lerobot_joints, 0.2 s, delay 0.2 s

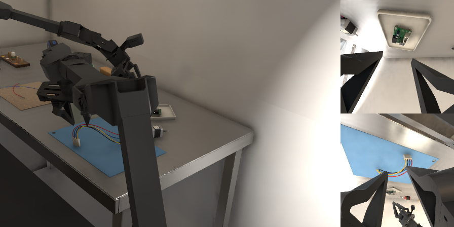R joints 75 27 68 -20 71 44, 266 33 94, 38 16 -91, -55 83 -8, 35. L joints 30 22 84 24 30 -32, 556 131 89, 50 -53 -68, 72 69 -1, 54. Camera -224 -704 520, 68 61 -41, 70 -71 9
{"right_j1.pos": 74.8, "right_j2.pos": 26.6, "right_j3.pos": 67.6, "right_j4.pos": -20.1, "right_j5.pos": 71.1, "right_j6.pos": 44.2, "right_grip.pos": 53, "left_j1.pos": 30.3, "left_j2.pos": 22.4, "left_j3.pos": 84.2, "left_j4.pos": 24.5, "left_j5.pos": 30.1, "left_j6.pos": -32.2, "left_grip.pos": 82}

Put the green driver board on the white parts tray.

{"right_j1.pos": 74.8, "right_j2.pos": 26.6, "right_j3.pos": 67.6, "right_j4.pos": -20.1, "right_j5.pos": 71.2, "right_j6.pos": 44.2, "right_grip.pos": 53, "left_j1.pos": 29.8, "left_j2.pos": 19.2, "left_j3.pos": 85.5, "left_j4.pos": 23.5, "left_j5.pos": 32.0, "left_j6.pos": -31.4, "left_grip.pos": 82}
